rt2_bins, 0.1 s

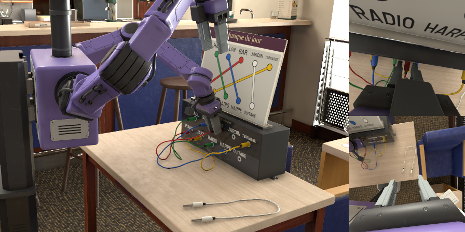R 398 -366 482, 24 3 -97, 25 -97 4, 54. L 581 -17 123, 36 8 -93, 21 -98 0, 24. Base. Camera -89 -1396 644, 33 90 -30, 94 -34 3

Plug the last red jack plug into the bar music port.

0 128 128 128 128 128 128 174 128 128 128 128 128 128 190 128 128 128
